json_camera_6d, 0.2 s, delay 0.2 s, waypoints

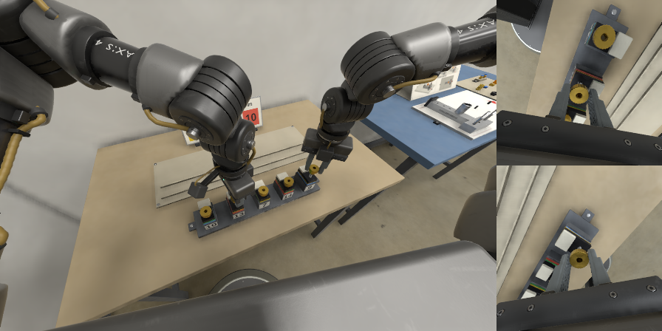R 201 6 503, 0 63 77, 94 27 -22, 29. L -34 83 441, 0 63 77, -53 -66 54, 29. Base. Head -10 50. Camera 1362, 0 -64 -77
{"right": {"position": [0.201, 0.006, 0.503], "rotation": [0.351, -0.725, 0.593, 0.936, 0.271, -0.224], "gripper": 0.029}, "left": {"position": [-0.034, 0.083, 0.441], "rotation": [-0.850, 0.408, -0.334, -0.527, -0.658, 0.538], "gripper": 0.029}, "base": [0.000, 0.000, 0.000], "head": [-0.173, 0.881]}

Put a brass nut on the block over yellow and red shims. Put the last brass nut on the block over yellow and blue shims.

{"right": {"position": [0.201, 0.008, 0.504], "rotation": [0.362, -0.720, 0.592, 0.932, 0.279, -0.231], "gripper": 0.000}, "left": {"position": [-0.034, 0.084, 0.441], "rotation": [-0.846, 0.415, -0.335, -0.534, -0.656, 0.533], "gripper": 0.000}, "base": [0.000, 0.000, 0.001], "head": [-0.175, 0.881]}
